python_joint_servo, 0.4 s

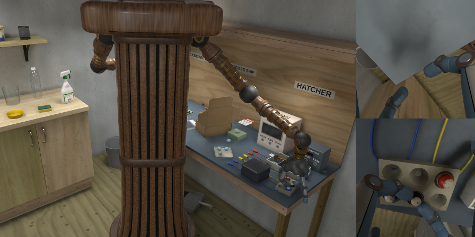R joints 90 44 80 64 -44 -78 -73, -308 -750 861, 0 0 -100, 14 -99 0, 19, tips 0 -19 162, 127 0 171, 0 19 162, -127 0 171. L joints 27 52 -78 78 51 -92 94, 729 88 1019, 0 -1 -100, -67 -74 1, 46, tips 0 32 163, 144 0 159, 0 -33 163, -146 0 157. Torso joints 602. Base. Camera -1605 -21 1858, 91 -7 -42, -6 -100 3
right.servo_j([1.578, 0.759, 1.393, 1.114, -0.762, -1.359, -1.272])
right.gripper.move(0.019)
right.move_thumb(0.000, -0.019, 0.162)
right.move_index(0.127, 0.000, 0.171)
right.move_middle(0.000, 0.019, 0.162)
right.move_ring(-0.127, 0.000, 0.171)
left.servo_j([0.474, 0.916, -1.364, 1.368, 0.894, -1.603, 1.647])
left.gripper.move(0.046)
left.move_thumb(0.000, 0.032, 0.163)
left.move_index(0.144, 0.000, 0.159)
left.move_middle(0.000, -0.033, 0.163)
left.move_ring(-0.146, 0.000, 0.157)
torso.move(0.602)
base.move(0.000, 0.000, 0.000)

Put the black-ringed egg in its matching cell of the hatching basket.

right.servo_j([1.527, 0.780, 1.403, 1.220, -0.759, -1.439, -1.343])
right.gripper.move(0.004)
right.move_thumb(0.000, -0.014, 0.159)
right.move_index(0.116, 0.000, 0.177)
right.move_middle(0.000, 0.012, 0.158)
right.move_ring(-0.117, 0.000, 0.176)
left.servo_j([0.475, 0.916, -1.364, 1.367, 0.894, -1.601, 1.646])
left.move_thumb(0.000, 0.033, 0.163)
left.move_index(0.147, 0.000, 0.156)
left.move_ring(-0.146, 0.000, 0.158)
